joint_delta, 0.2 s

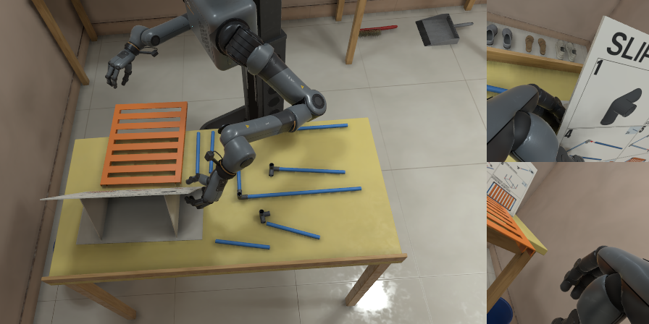R joints -28 22 -14 135 29 -30 -15, 465 -173 786, 52 26 -82, 74 35 58, 35, tips 16 21 123, 26 72 124, 6 72 124, -13 40 67. L joints -36 41 43 132 67 -67 90, 406 498 918, 60 -62 -50, -39 -78 49, 34, tips 16 -21 124, 26 -72 125, 6 -72 125, -13 -40 67. Torso joints 566. Base. Camera 453 1108 2051, -18 -47 -86, -89 46 -6

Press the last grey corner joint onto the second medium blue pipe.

R500500500500500500500499t500500500i500500500m500501500r500500500 L498499506500505498497501t500500500i500500500m500500500r500500499 B500500500
